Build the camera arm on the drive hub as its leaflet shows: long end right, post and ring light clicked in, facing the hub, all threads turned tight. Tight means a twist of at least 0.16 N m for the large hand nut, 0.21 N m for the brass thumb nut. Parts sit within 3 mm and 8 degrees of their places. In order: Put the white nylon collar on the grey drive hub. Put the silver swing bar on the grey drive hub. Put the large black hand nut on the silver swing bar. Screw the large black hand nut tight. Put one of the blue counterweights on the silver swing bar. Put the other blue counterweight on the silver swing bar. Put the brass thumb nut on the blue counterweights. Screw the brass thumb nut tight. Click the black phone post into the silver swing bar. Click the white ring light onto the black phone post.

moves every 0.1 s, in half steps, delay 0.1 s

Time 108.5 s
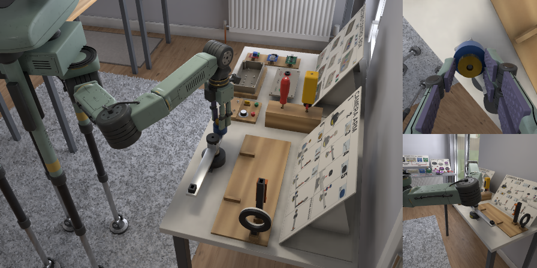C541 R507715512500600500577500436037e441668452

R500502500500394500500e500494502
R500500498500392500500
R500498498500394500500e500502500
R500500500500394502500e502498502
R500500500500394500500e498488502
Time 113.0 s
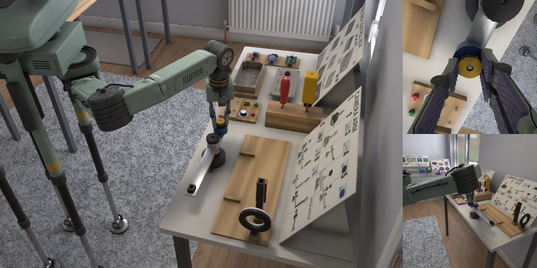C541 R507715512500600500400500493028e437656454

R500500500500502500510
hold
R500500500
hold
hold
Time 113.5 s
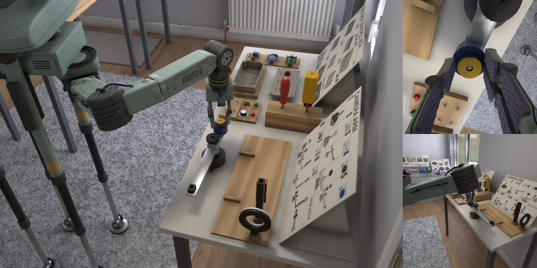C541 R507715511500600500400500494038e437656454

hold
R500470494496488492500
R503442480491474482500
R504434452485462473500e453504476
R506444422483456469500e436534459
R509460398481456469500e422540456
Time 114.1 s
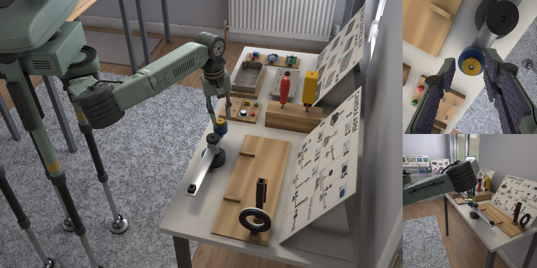C541 R508704504516599494405514473038e427656449

R509476388479460471500
R512490386477464475500
R511498388477468479500
R511504388477470479500
R514510387475470479500
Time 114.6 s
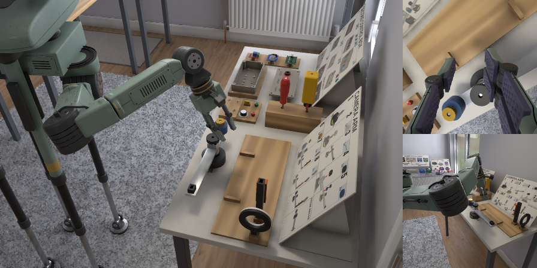C541 R511700477540591487424525441038e409664442

R516514387473470479500
R517518393473472479500
R521522393467472476500
R525528397463470476500
R530530411457468474500
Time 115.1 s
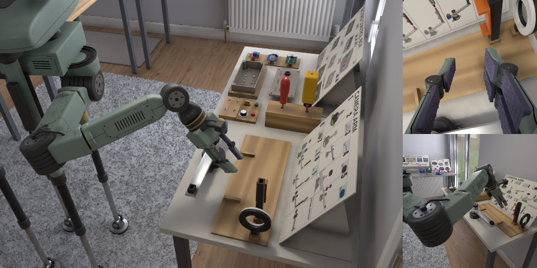C541 R516704444564573479452517414038e389682438

R531528433455470474500
R522520465469480482500
R508508490
hold
hold
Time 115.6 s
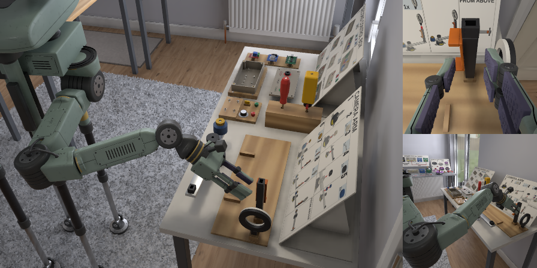C541 R521709433578557475470500405038e385690439

R512510497
R526520493
R535526490
R539526490
R533524490
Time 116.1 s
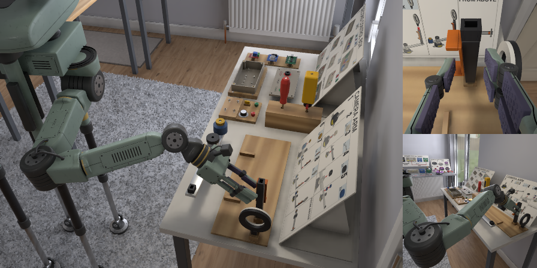C541 R527713431578557475470500405038e391693438

R524518493
R516512495
R508506496
R504502498
hold
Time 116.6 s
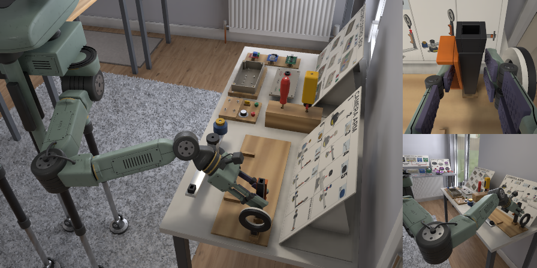C541 R532717429578557475469500405038e395695438

hold
R500500500500502500474
hold
hold
hold
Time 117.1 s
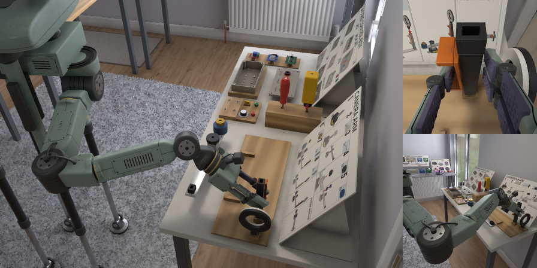C541 R532717429578557474469500405029e395695438

hold
hold
hold
hold
R500472500
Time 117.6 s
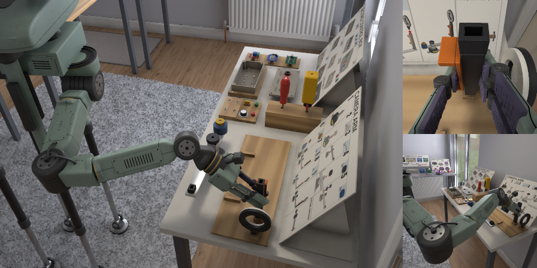C541 R532717429578557474469500405023e395695438

R496442502
R482420507
R463418514
R439432521498500502500e448454503
R416450530
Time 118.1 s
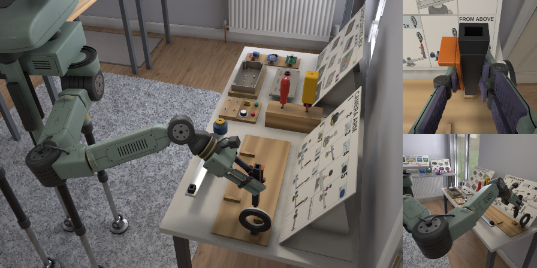C541 R526700431578557474469500405023e389684438

R406470533500502500500
R406484533
R404498535
R402506535500500502500
R414514530
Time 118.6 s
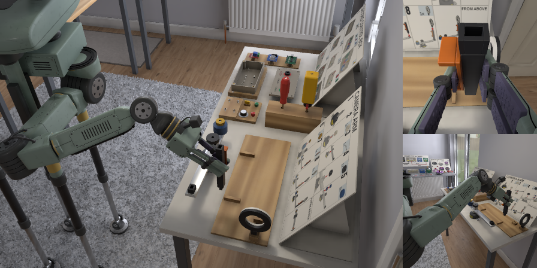C541 R501694441578557472467499406023e365684443

R431518525e431514529
R463512514500500500500
R488506505
hold
hold
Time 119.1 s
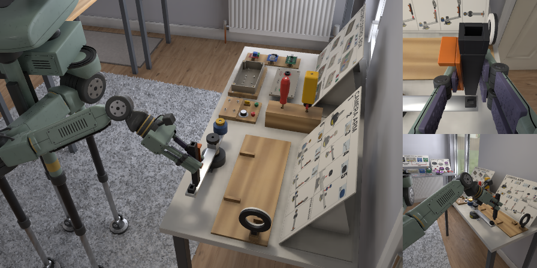C541 R489697445577557472467498406023e356687447

hold
hold
R498500500
R492500502
R490502504
R490502504
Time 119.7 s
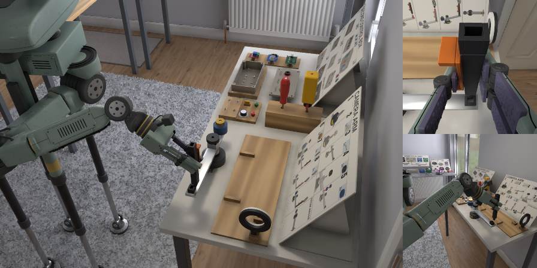C541 R487697445577557472467498406023e354687448

R490502504
R488502503
R490502504
R494506502
R498510502
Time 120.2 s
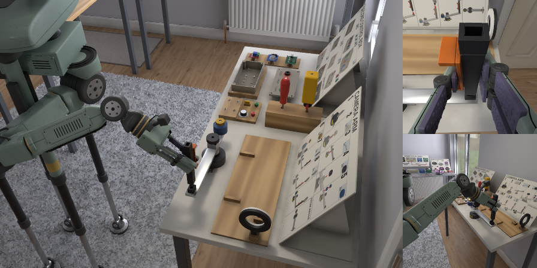C541 R485698446577557472467498406023e352688450

R500512500
R500512500
R500510500
R500510500
R500512500
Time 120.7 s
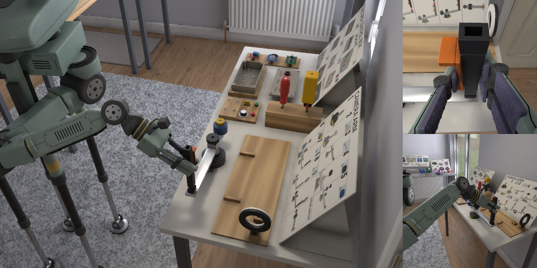C541 R485700446577557472467498406023e351690450

R500512500
R498510498502500500500
R498510496506500498500
R498512496506500498500
R500514498
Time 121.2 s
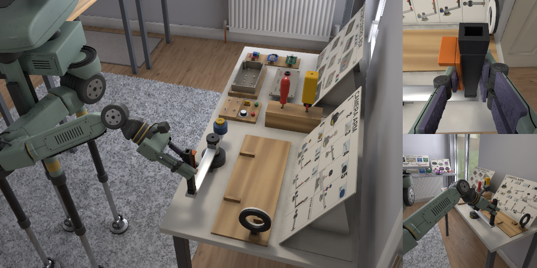C541 R485703445578556474467501405023e350694451

R500516498
R500518500
R498518500
R498518500
hold
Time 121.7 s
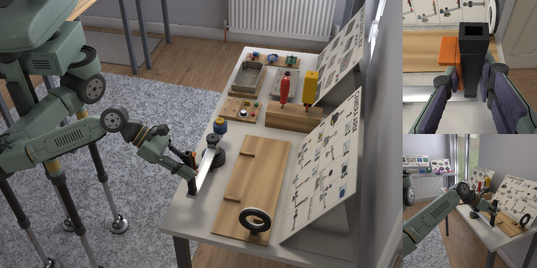C541 R485704445579555474467502405023e350695451

hold
R500514502
R500508502
R500504502
R500500502
R500496502500500504500
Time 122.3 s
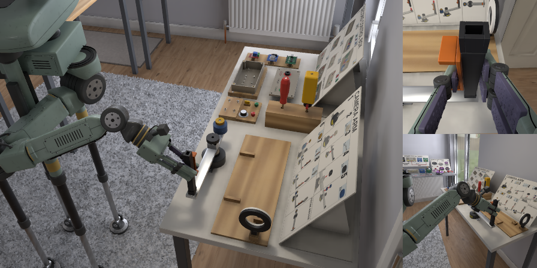C541 R485704445579556473467501406023e350695451

R502494502500498504500
R504492502498498504500
R506490502496496502500
R506488500
R504490500498498500500
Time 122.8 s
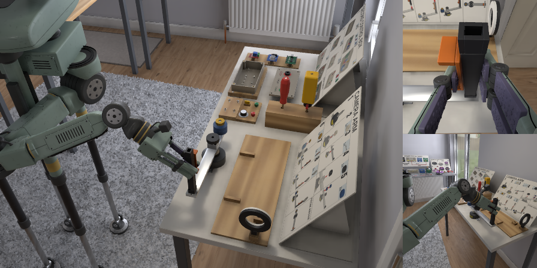C541 R486702446578557473469498405023e352691449

R502492500
R500494500500500500500
hold
hold
R498502498502500498500
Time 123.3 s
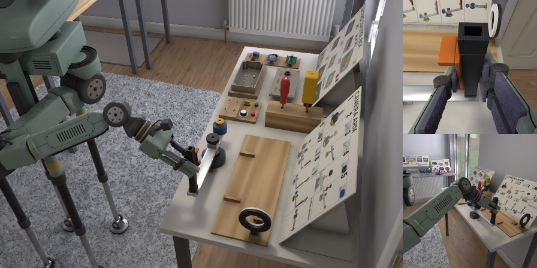C541 R486701446578557474470497405023e353691449

R498508496504500498500
R498508496
R498506498502500498518
hold
hold
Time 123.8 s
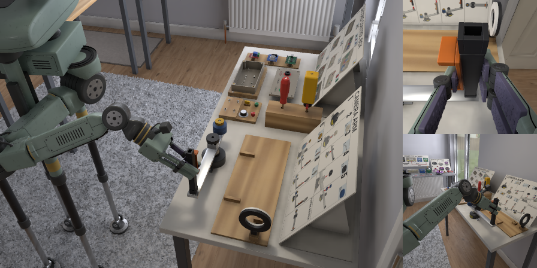C541 R486703445578557475470500405027e352693450

hold
hold
hold
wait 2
Re506508498
Re514534497
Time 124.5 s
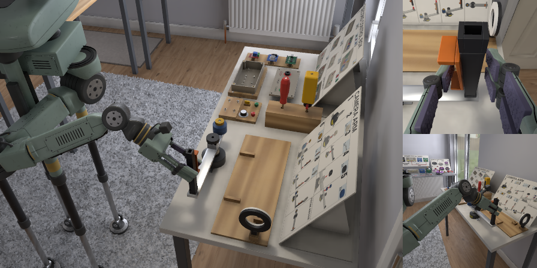C541 R486703445578557475470499405041e352694450

Re520554497
R500500500e522558499
Re528562499
R498500502e528558501
R480486507e506530506
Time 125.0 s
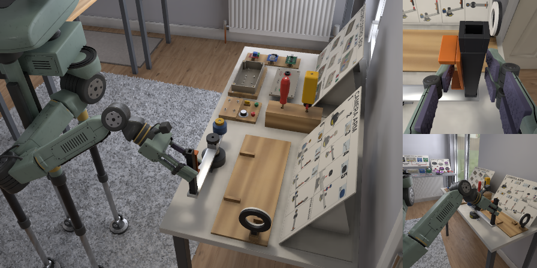C541 R486703445578557475470500405041e357706449

R457468514e475500513
R443458515500502502500e463482514
R441460511e459478518
R455474482502500504500e469482515
R477488447502498506500e482482507
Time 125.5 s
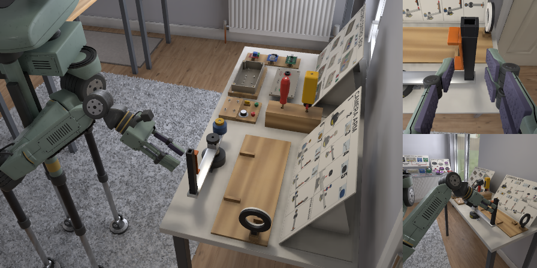C541 R473694448578557474469499405041e351707453

R510502424504498508500e504470490
R542512416504500508489e531468473
R570520423502500506500
R583522436502500504500
R595522449502502504500
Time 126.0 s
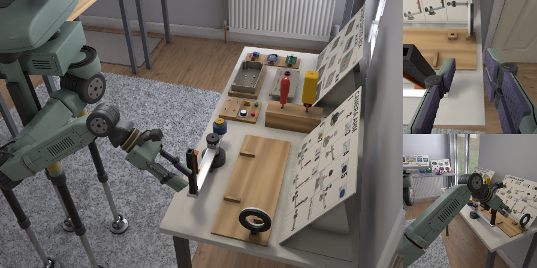C541 R483696428574563477471500404035e356701449

R598522461500502504500
R604524469500502504500
R601522475500502504500
R595524483500500504500
R579522490500500504500
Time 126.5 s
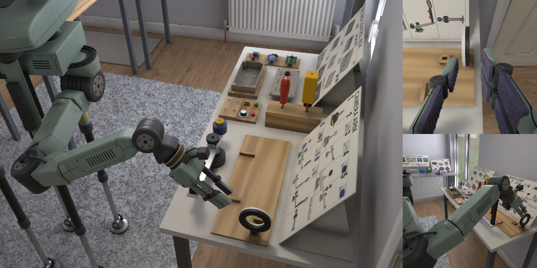C541 R512703418570568478470500405030e385696439

R546514494
R516504499
hold
hold
R512510497
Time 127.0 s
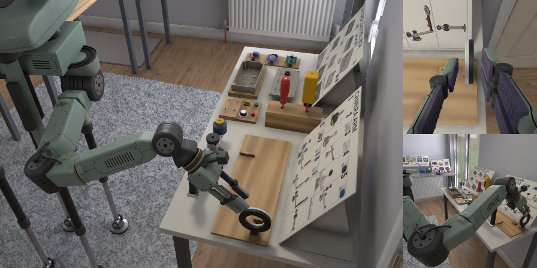C541 R517705418570568478470500405030e390695438

R524522493
R532530492
R533532490
R529528489
R522522493
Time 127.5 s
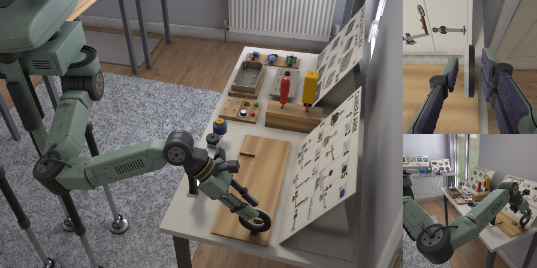C541 R525712415570568478470500405030e397698439

R514514497
R508508498
hold
hold
R500500500500500500470
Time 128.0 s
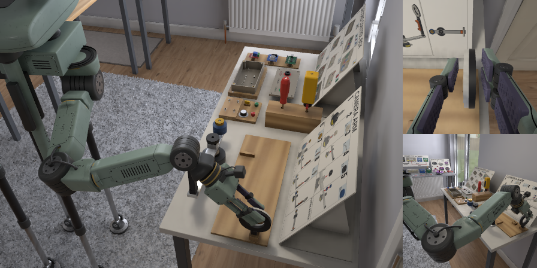C541 R527714415570568478470500405030e398698439

hold
hold
hold
hold
hold
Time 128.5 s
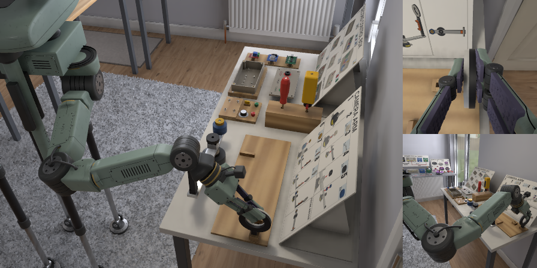C541 R527714415570568478470500405013e399698439

hold
hold
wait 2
R500472500
R498444502
R489420512
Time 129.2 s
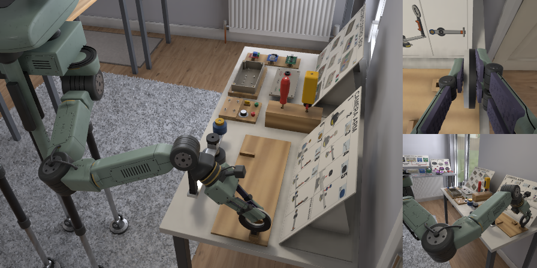C541 R527710415570568478470500405013e399695438

R481408523
R472410533
R466414538
R462418542
R458418546
